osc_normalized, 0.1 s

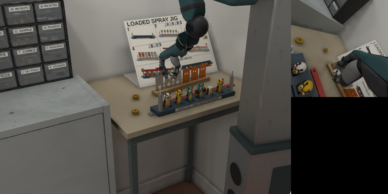R 388 165 108, 13 -13 -98, 77 63 2, 17, tips 15 30 124, 24 62 126, 6 63 125. Base. Camera -722 516 551, 89 -20 -42, -23 -97 -2

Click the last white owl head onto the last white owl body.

[-0.030, -0.143, 0.014, -0.009, -0.009, -0.089, 0.95, 0.000, 0.000, 0.000, 0.000, 0.000, 0.000, 0.000, 0.000, 0.000, 0.000, 0.000, 0.000]
